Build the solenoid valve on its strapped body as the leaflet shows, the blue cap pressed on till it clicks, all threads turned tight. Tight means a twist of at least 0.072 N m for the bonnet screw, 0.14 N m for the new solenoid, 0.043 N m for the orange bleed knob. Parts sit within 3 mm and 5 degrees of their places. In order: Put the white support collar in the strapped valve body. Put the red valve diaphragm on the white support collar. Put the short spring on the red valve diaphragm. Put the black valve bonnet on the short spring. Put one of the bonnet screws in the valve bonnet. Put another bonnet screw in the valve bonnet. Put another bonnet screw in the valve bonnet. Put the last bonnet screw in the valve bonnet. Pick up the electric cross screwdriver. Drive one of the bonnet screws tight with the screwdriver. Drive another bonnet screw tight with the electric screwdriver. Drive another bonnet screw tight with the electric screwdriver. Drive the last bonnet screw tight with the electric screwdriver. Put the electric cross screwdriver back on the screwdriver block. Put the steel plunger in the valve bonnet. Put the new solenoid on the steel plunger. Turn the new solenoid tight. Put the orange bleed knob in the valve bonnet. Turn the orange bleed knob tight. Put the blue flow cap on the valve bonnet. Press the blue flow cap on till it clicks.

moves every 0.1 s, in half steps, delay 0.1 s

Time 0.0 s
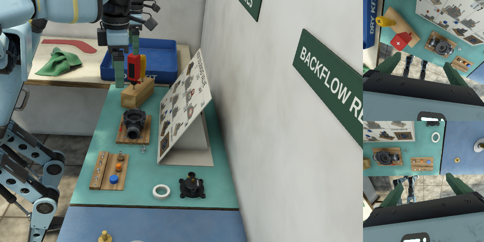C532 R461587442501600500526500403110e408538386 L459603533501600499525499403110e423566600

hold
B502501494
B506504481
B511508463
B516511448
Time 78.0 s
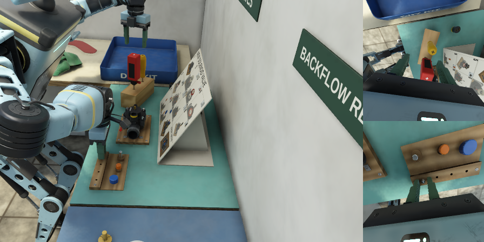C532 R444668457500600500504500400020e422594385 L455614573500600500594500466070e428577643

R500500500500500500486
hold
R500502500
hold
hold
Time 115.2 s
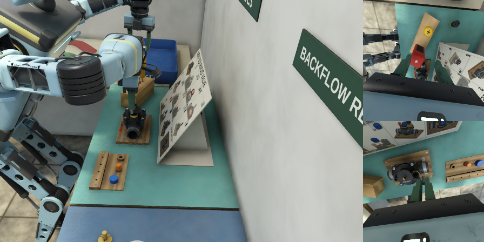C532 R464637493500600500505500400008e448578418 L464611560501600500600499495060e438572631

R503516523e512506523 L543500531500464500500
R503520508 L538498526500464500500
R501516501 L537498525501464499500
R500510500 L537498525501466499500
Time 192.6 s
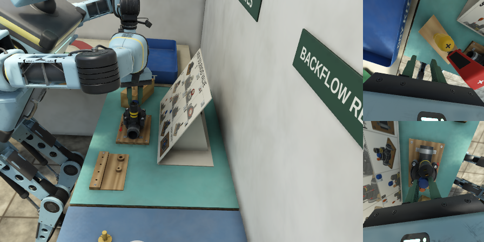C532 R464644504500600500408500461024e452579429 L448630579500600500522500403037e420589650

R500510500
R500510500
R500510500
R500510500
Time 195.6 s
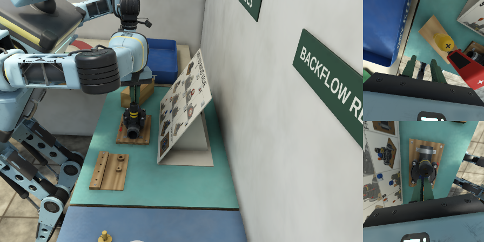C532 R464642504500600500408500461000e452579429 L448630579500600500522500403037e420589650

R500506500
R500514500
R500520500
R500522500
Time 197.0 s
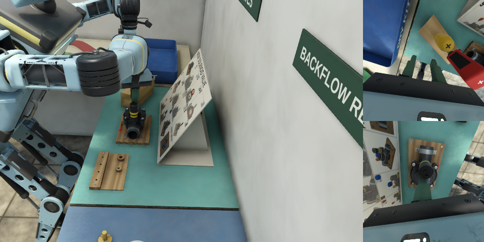C532 R464644504500600500408500461006e452580429 L448630579500600500522500403037e420589650

R500494500
hold
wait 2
R500502500
R500508500
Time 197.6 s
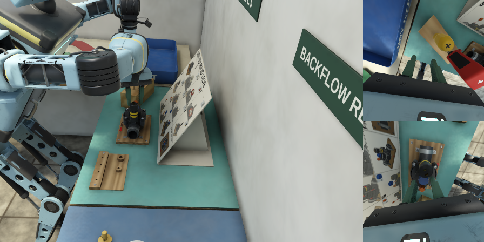C532 R464643504500600500408500461033e452580429 L448630579500600500522500403037e420589650

R500514500
R500516500
R500516500
R499510501
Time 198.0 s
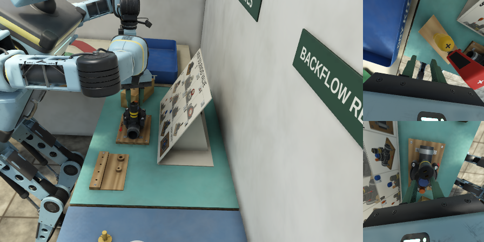C532 R464646504500600500408500461033e453581429 L448630579500600500522500403037e420589650

R500506503500500500484
hold
R501502499
hold
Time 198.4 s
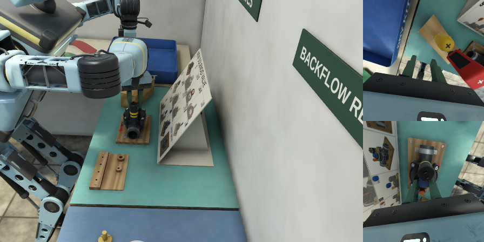C532 R464647504500600500408500461025e453582429 L448630579500600500522500403037e420589650

hold
R500502500500500500492
Re500494500
hold
hold
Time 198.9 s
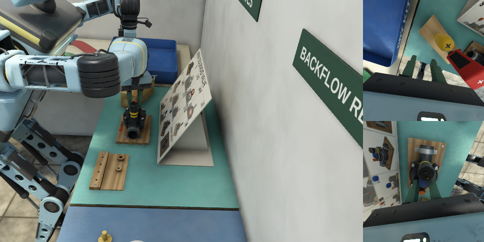C532 R464647504500600500408500462024e453581429 L448630579500600500522500403037e420589650

R501500499
R501498499
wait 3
R500496500500500500510
R500496500500500500508
hold
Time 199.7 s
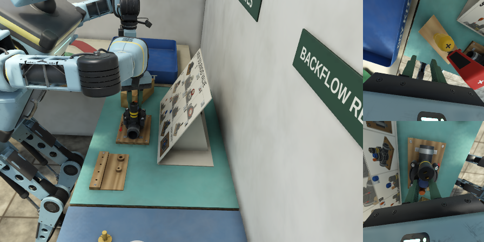C532 R464647504500600500408500462025e453581429 L448630579500600500522499403037e420589650

R500500500
R500494500
R500484500
R499464499500498500500
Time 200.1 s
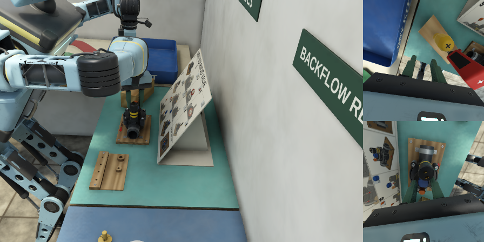C532 R464646504500600500408500461032e452580429 L448630579500600500522500403037e420589650

R494444497500494500500
R484440490500488500500
R472450483500484500500
R459470471500478500500
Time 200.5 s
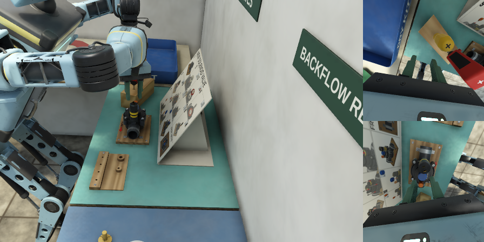C532 R462634503500600501410501456032e450575426 L448630579500600500522499403037e420589650

R449486455500472500500e477488455
R450496440500468500500
R458498428500466500500
R472498417499466501500
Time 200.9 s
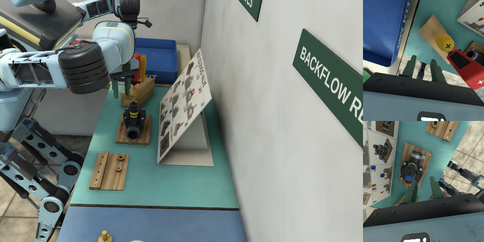C532 R452631492501600501422501437032e444574413 L448630579500600499522499403037e420589650

R486496408499468501500
R499496404500470500500
R507496401500474500500e428514422
R513496409499480501500
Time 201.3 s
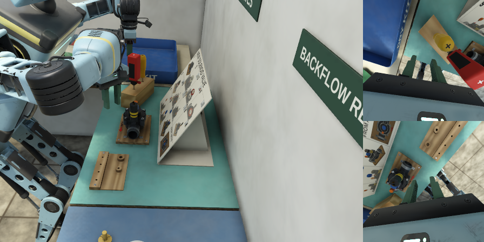C532 R450631472501600501439502421032e430578394 L448630579500600499522499403037e420589650

R516496423497486500500
R515498442497492500500
R512498459500496500500
R510500473500498500500
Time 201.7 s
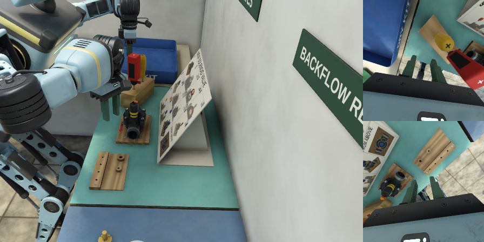C532 R453630457500600501446501416032e421581386 L448630579500600500522499403037e420588650

R507500484
R503500494
R500500497
R499500499500498500500
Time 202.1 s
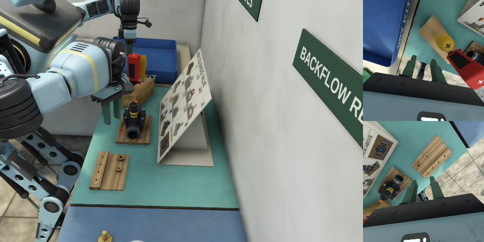C532 R454630454500600501447501415032e420582385 L448630579500600500522500403037e420588650

R500500500
hold
hold
hold
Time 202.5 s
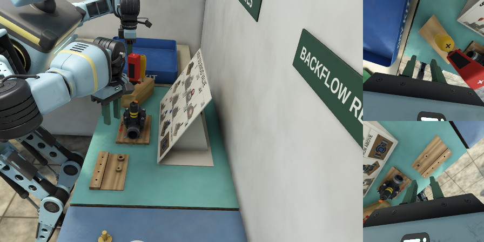C532 R454630454501600501448501415032e419582385 L448630579500600500522500403037e420588650

hold
hold
hold
hold
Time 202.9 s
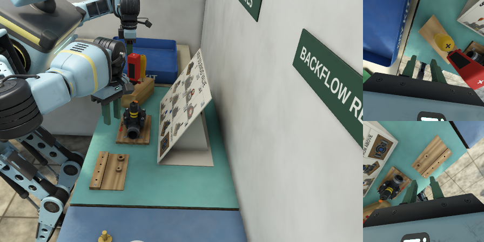C532 R454630454500600501448501415032e419582385 L448630579500600500522500403037e420588650

hold
hold
hold
hold
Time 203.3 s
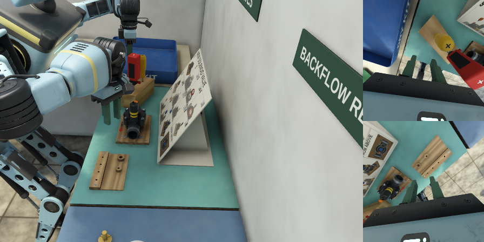C532 R454630454500600501448501415032e419582385 L448630579500600500522500403037e420588650

done
